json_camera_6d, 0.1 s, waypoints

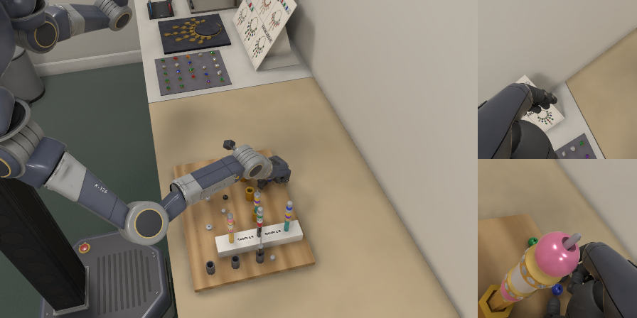R 96 70 1221, 1 64 77, 73 -53 43, 12, tips 18 28 107, 18 66 108, 6 43 74, -10 40 66, -21 39 60. L -148 -480 1184, 1 67 74, -97 18 -15, 96, tips 15 12 123, 21 -106 124, 4 -106 125, -13 -107 122, -28 -104 102. Base. Camera 974, -1 -67 -74
{"right": {"position": [0.096, 0.070, 1.221], "rotation": [-0.687, -0.554, 0.470, 0.727, -0.534, 0.431], "gripper": 0.012, "thumb": [0.018, 0.028, 0.107], "index": [0.018, 0.066, 0.108], "middle": [0.006, 0.043, 0.074], "ring": [-0.010, 0.040, 0.066], "little": [-0.021, 0.039, 0.060]}, "left": {"position": [-0.148, -0.480, 1.184], "rotation": [0.233, 0.721, -0.653, -0.972, 0.181, -0.147], "gripper": 0.096, "thumb": [0.015, 0.012, 0.123], "index": [0.021, -0.106, 0.124], "middle": [0.004, -0.106, 0.125], "ring": [-0.013, -0.107, 0.122], "little": [-0.028, -0.104, 0.102]}, "base": [0.000, 0.000, 0.000]}

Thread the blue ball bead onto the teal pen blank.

{"right": {"position": [0.096, 0.072, 1.223], "rotation": [-0.684, -0.556, 0.472, 0.729, -0.537, 0.424], "gripper": 0.013, "thumb": [0.018, 0.027, 0.106], "index": [0.018, 0.065, 0.108], "middle": [0.006, 0.044, 0.073], "ring": [-0.010, 0.040, 0.065], "little": [-0.021, 0.039, 0.059]}, "left": {"position": [-0.148, -0.480, 1.183], "rotation": [0.233, 0.721, -0.653, -0.972, 0.182, -0.146], "gripper": 0.096, "thumb": [0.015, 0.012, 0.123], "index": [0.021, -0.106, 0.124], "middle": [0.004, -0.106, 0.125], "ring": [-0.013, -0.107, 0.122], "little": [-0.028, -0.104, 0.102]}, "base": [0.000, 0.000, 0.000]}
